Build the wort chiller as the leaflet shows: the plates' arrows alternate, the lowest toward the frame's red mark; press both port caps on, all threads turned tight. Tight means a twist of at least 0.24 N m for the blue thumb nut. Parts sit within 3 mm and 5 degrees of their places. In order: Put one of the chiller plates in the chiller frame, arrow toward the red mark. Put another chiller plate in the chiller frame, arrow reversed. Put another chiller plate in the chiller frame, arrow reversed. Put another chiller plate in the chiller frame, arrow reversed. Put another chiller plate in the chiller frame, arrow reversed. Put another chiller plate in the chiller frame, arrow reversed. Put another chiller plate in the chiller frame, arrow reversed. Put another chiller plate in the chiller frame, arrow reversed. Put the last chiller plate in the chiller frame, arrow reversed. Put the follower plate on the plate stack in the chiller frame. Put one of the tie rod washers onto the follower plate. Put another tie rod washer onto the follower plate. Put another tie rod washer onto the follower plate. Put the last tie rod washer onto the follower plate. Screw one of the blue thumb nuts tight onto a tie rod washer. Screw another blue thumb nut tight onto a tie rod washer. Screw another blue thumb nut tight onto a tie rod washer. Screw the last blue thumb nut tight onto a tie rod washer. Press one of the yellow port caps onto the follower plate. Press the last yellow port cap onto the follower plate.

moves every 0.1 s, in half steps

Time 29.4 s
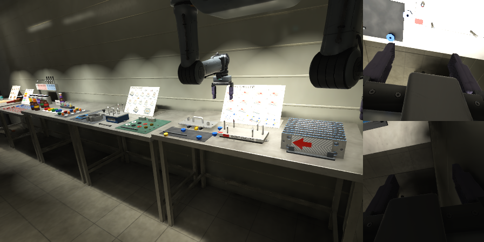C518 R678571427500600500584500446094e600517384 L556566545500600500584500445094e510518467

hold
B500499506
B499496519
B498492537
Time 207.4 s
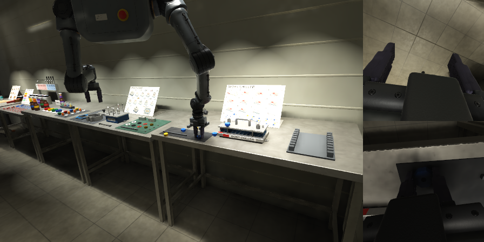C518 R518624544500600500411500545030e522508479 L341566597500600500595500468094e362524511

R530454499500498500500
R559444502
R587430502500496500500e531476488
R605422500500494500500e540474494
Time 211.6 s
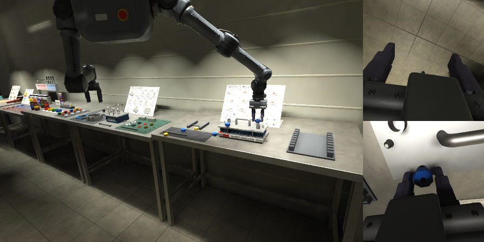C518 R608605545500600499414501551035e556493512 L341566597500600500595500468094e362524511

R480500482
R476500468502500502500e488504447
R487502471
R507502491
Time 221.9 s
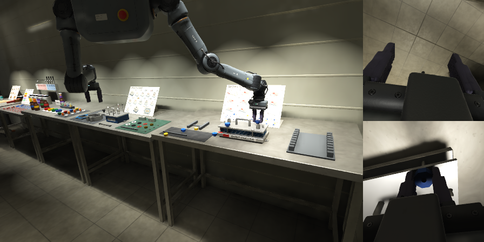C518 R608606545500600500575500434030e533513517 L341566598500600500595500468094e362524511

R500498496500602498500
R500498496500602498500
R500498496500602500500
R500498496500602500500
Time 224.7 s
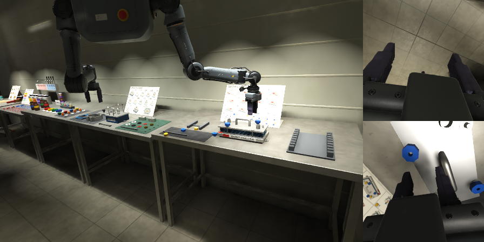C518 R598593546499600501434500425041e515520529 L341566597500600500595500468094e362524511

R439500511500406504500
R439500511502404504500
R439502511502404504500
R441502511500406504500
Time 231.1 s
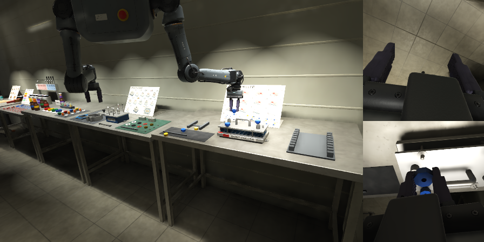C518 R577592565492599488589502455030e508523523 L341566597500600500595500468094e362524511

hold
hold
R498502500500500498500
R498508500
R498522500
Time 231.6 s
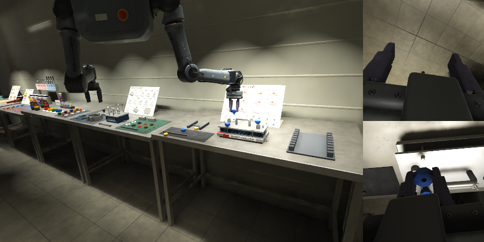C518 R577593565493599488589501455030e508523522 L341566597500600500595500468094e362524511

R500534500
R500536498
R500534500
R500526500
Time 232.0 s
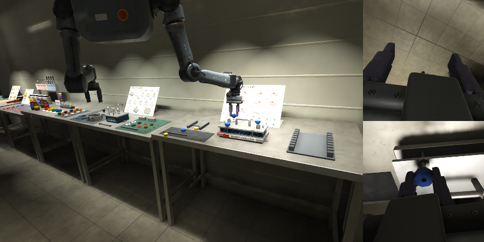C518 R577600565493599487589501455030e510522522 L341566597500600500595500468094e362524511

R500516500
R502514500
R500514500
R500510500
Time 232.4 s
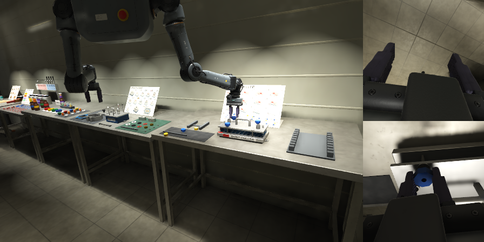C518 R577604565493599488589501455030e511522522 L341566597500600500595500468094e362524511

R500506500
R500504500
hold
hold
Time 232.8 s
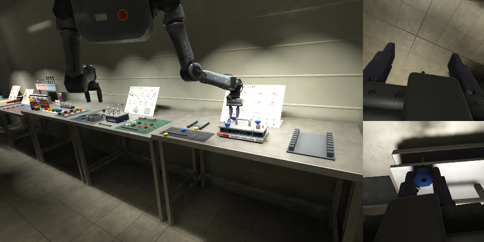C518 R577604565493599488589501455030e512522522 L341566597500600500595500468094e362524511

R500500500500542500500
R500500500500578500510
R498500500500556500507
R500500500500520500500
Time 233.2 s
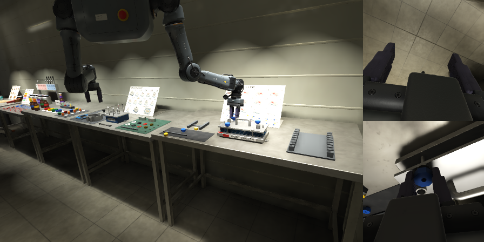C518 R577604565489599491566500425030e510522525 L341566597500600500595500468094e362524511

hold
hold
R500498500
R500498500500502498497
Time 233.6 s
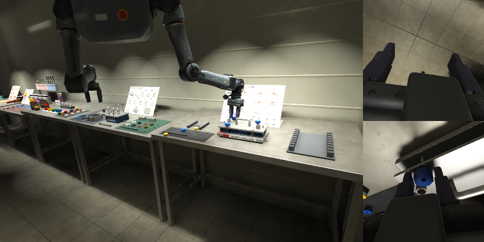C518 R577604565489599491566500425034e510522525 L341566597500600500595500468094e362524511

R500500500505516493500
R500500500509532487500
R500500500508540483500
R500500500508536483500
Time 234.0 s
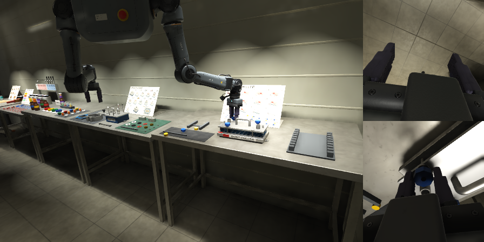C518 R577604565496600497549499413034e504524523 L341566597500600500595500468094e362524511

R504500496505522489500
R507500493
R526500501
R539500510500500500500
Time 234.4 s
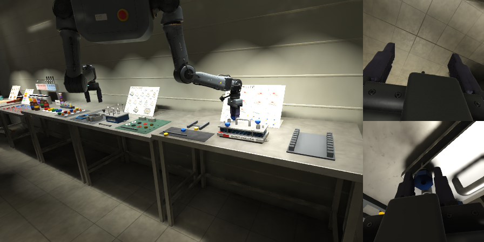C518 R579604566500600500541500409035e503524523 L340566597500600500595500468094e362524511

R526498515
R497498510
R451502493
R429504474
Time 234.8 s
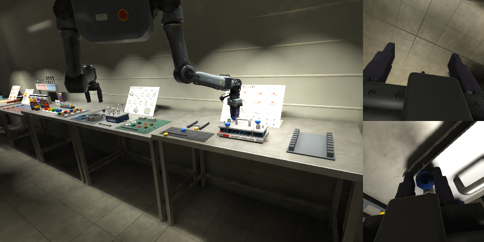C518 R576604565501600500540499408035e502524523 L341566597500600500595500468094e362524511

R451504475
R496502486
R549498507
R571498524
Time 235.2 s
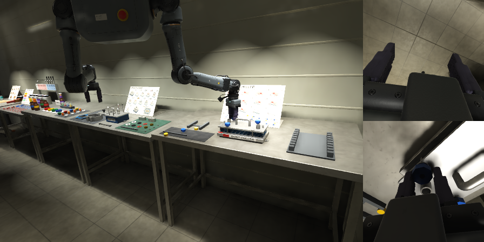C518 R577605565500600500541500409035e500524522 L340566597500600500595500468094e362524511

R549498525
R506498513
R451502493
R431502474
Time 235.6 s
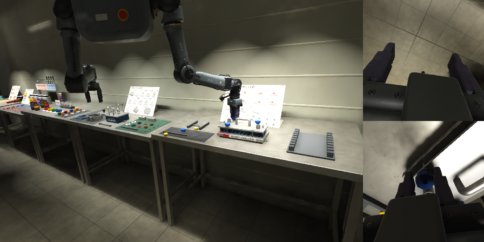C518 R576604565501600500540499408035e502524523 L341566597500600500595500468094e362524511

R451502475
R494502487
R549498507
R571498524
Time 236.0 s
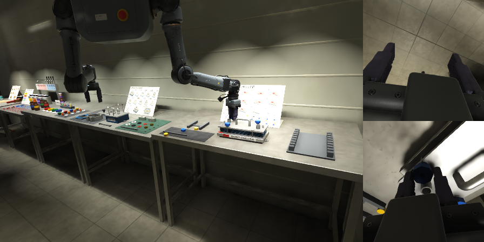C518 R577605565500600500541500409035e499524522 L340566598500600500595500468094e362524511

R551498524
R506498513
R453502491
R429502474
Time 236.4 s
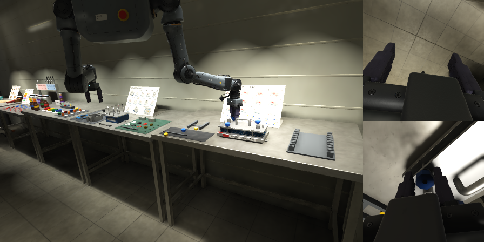C518 R576604565501600500540499409034e502524523 L341566597500600500595500468094e362524511

R451502475
R496502486
R549498509
R569498526
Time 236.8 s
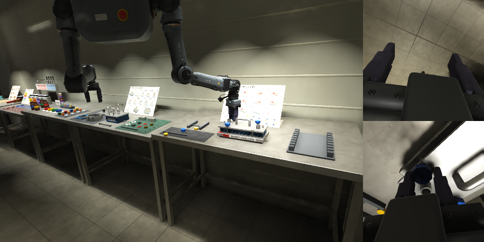C518 R577605565500600500541500409035e500524522 L340566597500600500595500468094e362524511

R549498525
R506498513
R451502493
R429502474
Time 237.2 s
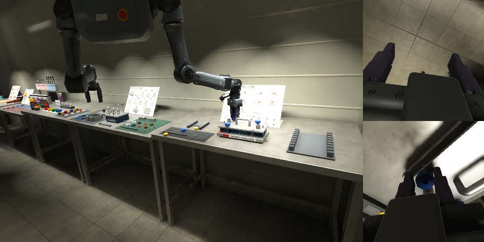C518 R576604565501600500540499408035e502524523 L341566597500600500595500468094e362524511

R451502475
R494502487
R547498507
R569500524
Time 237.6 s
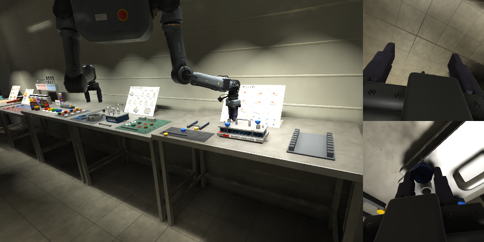C518 R577605565500600500541500409034e499524522 L340566598500600500595500468094e362524511

R551498524
R506496513
R453502491
R431504476
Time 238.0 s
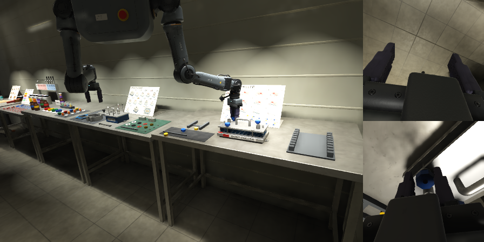C518 R577604565501600500540499408034e502524523 L341566597500600500595500468094e362524511

R451504475
R494502485
R549498507
R571498526
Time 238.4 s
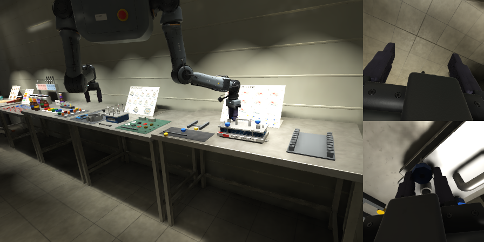C518 R577605565500600500541500409035e500524522 L340566597500600500595500468094e362524511

R549496525
R506496513
R451504493
R429504476
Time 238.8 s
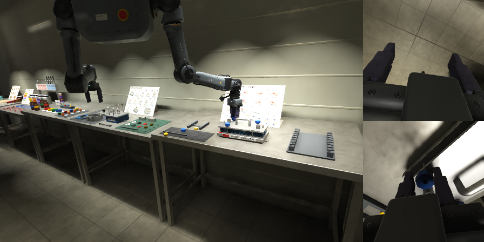C518 R579604566501600500540499409034e502524524 L341566597500600500595500468094e362524511

R451504475
R494502487
R547498507
R571498524
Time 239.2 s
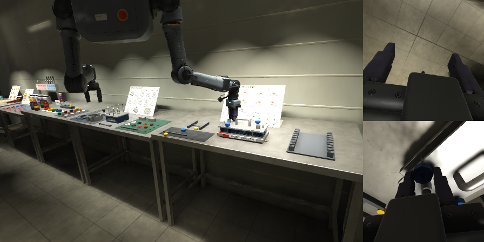C518 R577605565500600500541500409035e500524522 L340566597500600500595500468094e362524511

R551496522
R506496513
R453502493
R431504476
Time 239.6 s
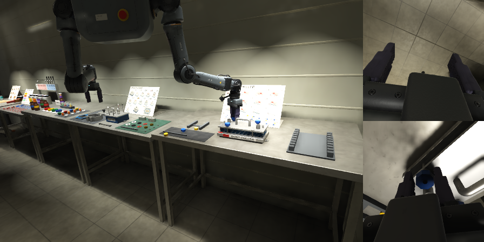C518 R576605565501600500540499409034e502524524 L341566597500600500595500468094e362524511

R449504476
R496502484
R549498507
R571498526
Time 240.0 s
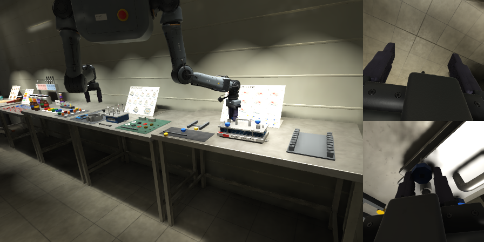C518 R575605564500600500541500409035e500524522 L340566597500600500595500468094e362524511

R549496525
R506496513
R451504493
R431504476
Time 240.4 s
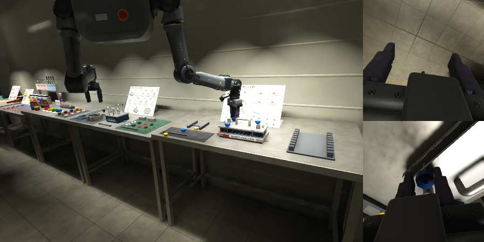C518 R577605565501600500540499408035e502524524 L341566597500600500595500468094e362524511

R451504475
R494502487
R547498507
R571498526
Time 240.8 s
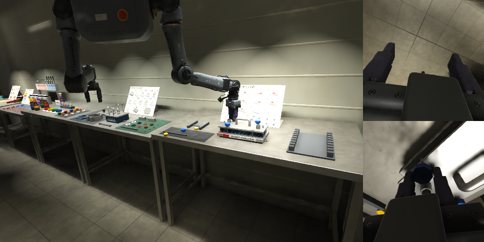C518 R577606565500600500541500409035e500524522 L340566597500600500595500468094e362524511

R549496525
R505496511
R451504491
R429504476
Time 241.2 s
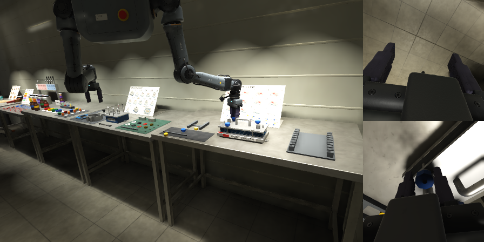C518 R578605566501600500540499408035e502524524 L341566597500600500595500468094e362524511

R444502484
R475502497
hold
hold
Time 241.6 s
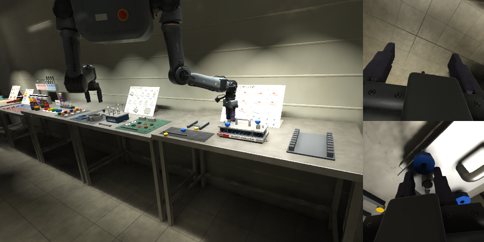C518 R571605564500600500540500409034e496525520 L341566597500600500595500468094e362524511

R509500495
R521500490
R549498505
R567498525
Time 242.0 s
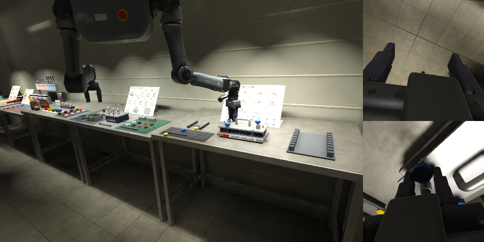C518 R577606565500600500541500409035e500524522 L340566597500600500595500468094e362524511

R553496524
R510496515
R451504493
R427504476
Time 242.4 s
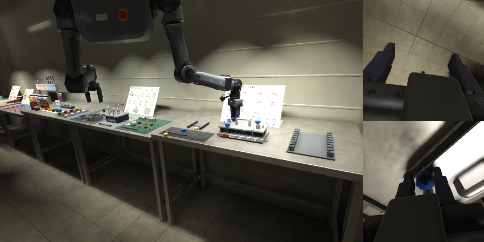C518 R577605565501600500540499409035e503524524 L341566597500600500595500468094e362524511

R447506480
R491504495
R525498507
R529498509
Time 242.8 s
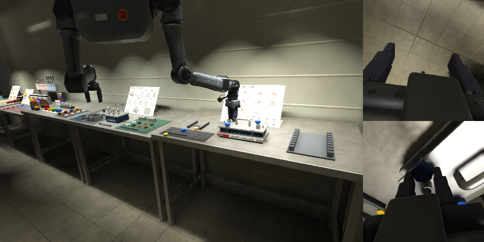C518 R576605564501600500540500409034e499524522 L341566597500600500595500468094e362524511

R517498508
R504500502
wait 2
R500500500500500500504
hold
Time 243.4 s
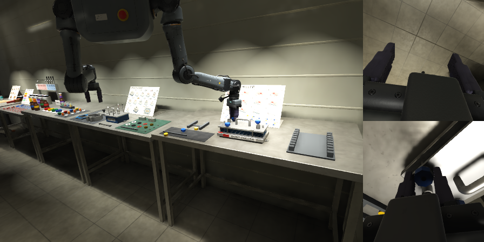C518 R577605565500600500540500409034e501524523 L341566597500600500595500468094e362524511

R500500500500496500500
R500502500500480500500
R500502500500460500500
R500502500500448500500
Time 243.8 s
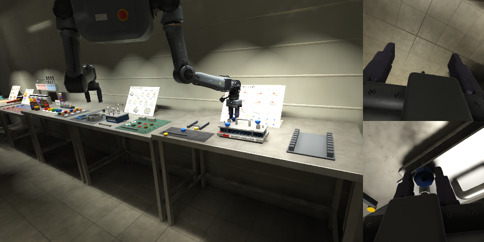C518 R577605565500600500559500419038e502524522 L341566597500600500595500468094e362524511

R500504498500448500462
R500504498500468500500
hold
hold
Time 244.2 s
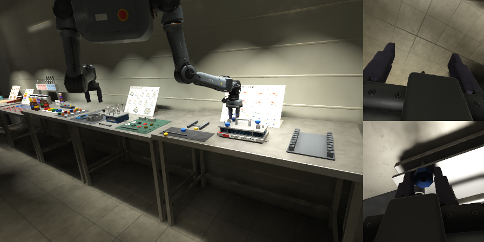C518 R577606565500600500573500432031e503524520 L341566597500600500595500468094e362524511

hold
hold
R500498500500504500500
R500498500500522500500
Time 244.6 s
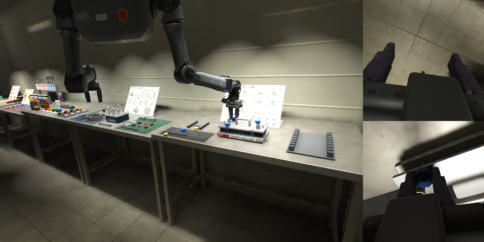C518 R577606565500600500571500430030e503524520 L341566597500600500595500468094e362524511

R500498500500546500500
R500498500500574500500
R502498500500596500500
R502498500502606500500
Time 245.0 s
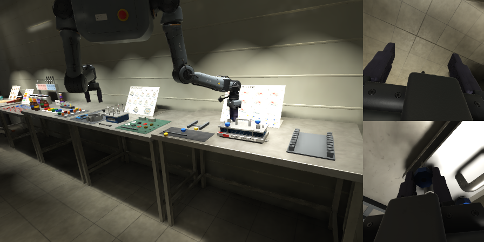C518 R577606565500600500521499402030e501524524 L340566597500600500595500468094e362524511

R502498500502604500500
R500498500502586500500
R500498500502564500500
R500498500502536500500
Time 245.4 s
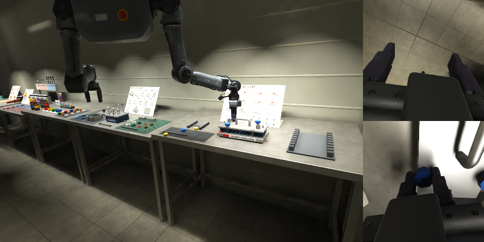C518 R577606565500600499465499406030e499523530 L341566597500600500595500468094e362524511

hold
hold
R500498500500502500510
R500498500500502500507
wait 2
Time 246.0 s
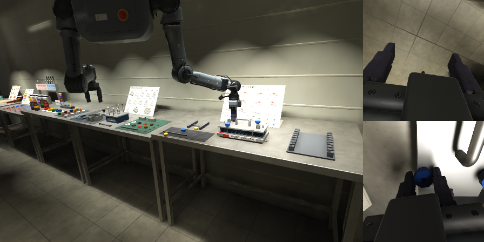C518 R577606565500600499464500407039e499523530 L341566597500600500595500468094e362524511

hold
hold
R500500500500496500500
R500500500500476500500
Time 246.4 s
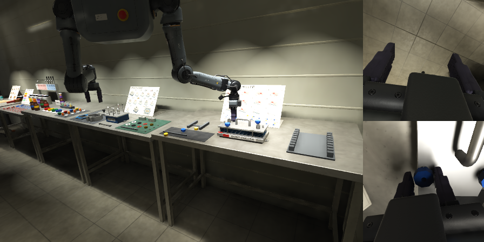C518 R577606565500600500467500406037e499523530 L341566597500600500595500468094e362524511

R502500500500452500500
R502500498500428500500
R500500500500414500500
R498502500500422500500
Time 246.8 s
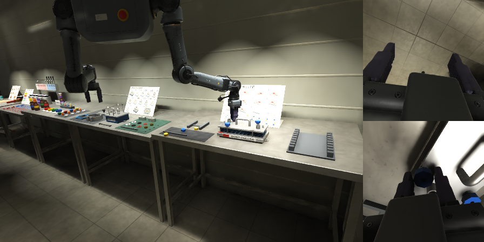C518 R577606565500600499521499402037e500524525 L341566597500600500595500468094e362524511

R500500500500438500463
R502500500500466500500
hold
hold
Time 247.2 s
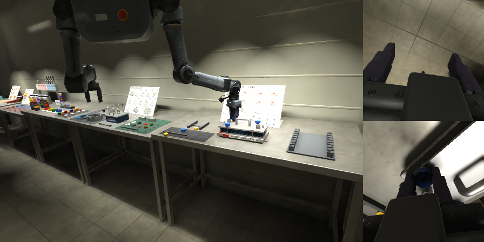C518 R577606565501600500542499409031e501524523 L341566597500600500595500468094e362524511

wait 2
R500500500500504500500
R500500500500524500500
R500500500500550500500
R500500500502576500500
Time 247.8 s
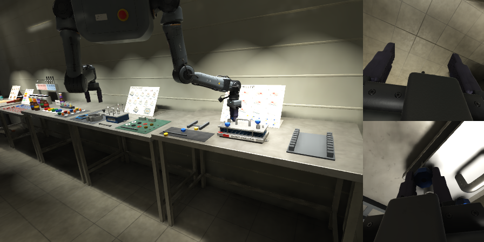C518 R577606565500600499526499403030e501524525 L341566597500600500595500468094e362524511

R500500500502594500500
R500500500502586500500
R500500500502564500500
R500500500502536500500
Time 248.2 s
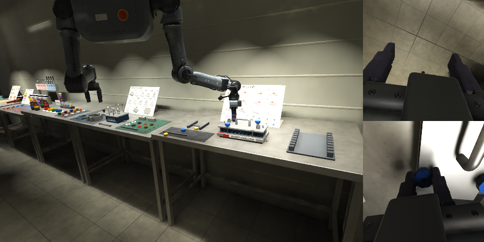C518 R577606565500600499469500405030e499523530 L341566597500600500595500468094e362524511

hold
R500500500500506500500
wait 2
R500500500500504500510
R500500500500504500507
